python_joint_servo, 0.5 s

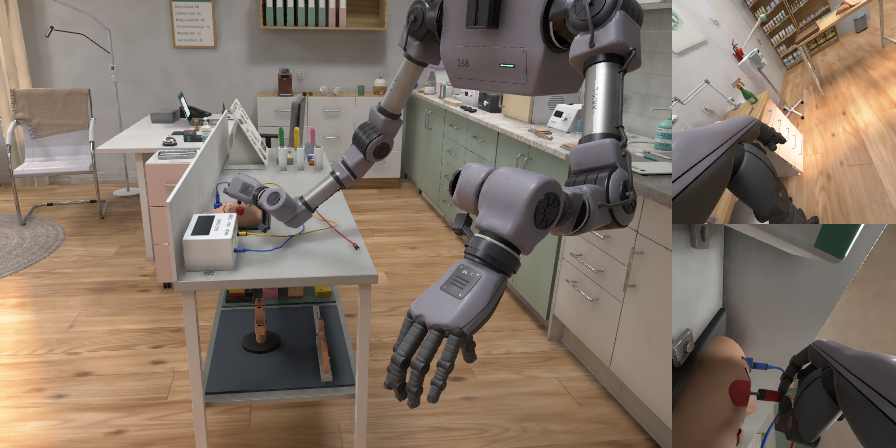R joints 5 24 42 -86 -65 75, 375 -673 107, -32 -92 -23, 81 -39 43, 0, tips 14 38 109, 21 52 110, 5 44 68, -12 41 60, -27 39 55. L joints 22 23 85 23 -71 -2, 592 424 184, 0 0 -100, -100 0 0, 96, tips 15 12 123, 26 -105 124, 5 -106 125, -16 -106 122, -40 -102 103. Torso joints 574. Base. Camera 997 824 559, -52 -79 -33, -84 55 1
right.servo_j([0.095, 0.423, 0.726, -1.509, -1.140, 1.302])
right.gripper.move(0.000)
right.move_thumb(0.014, 0.038, 0.109)
right.move_index(0.021, 0.052, 0.110)
right.move_middle(0.005, 0.044, 0.068)
right.move_ring(-0.012, 0.041, 0.060)
right.move_little(-0.027, 0.039, 0.055)
left.servo_j([0.384, 0.396, 1.489, 0.406, -1.233, -0.032])
left.gripper.move(0.096)
left.move_thumb(0.015, 0.012, 0.123)
left.move_index(0.026, -0.105, 0.124)
left.move_middle(0.005, -0.106, 0.125)
left.move_ring(-0.016, -0.106, 0.122)
left.move_little(-0.040, -0.102, 0.103)
torso.move(0.574)
base.move(0.000, 0.000, 0.000)

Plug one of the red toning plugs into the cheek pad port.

right.servo_j([0.065, 0.418, 0.785, -1.474, -1.110, 1.190])
right.move_thumb(0.017, 0.047, 0.103)
right.move_index(0.020, 0.042, 0.103)
right.move_middle(0.005, 0.044, 0.067)
right.move_ring(-0.012, 0.042, 0.058)
right.move_little(-0.027, 0.039, 0.053)
left.servo_j([0.383, 0.399, 1.490, 0.408, -1.234, -0.032])
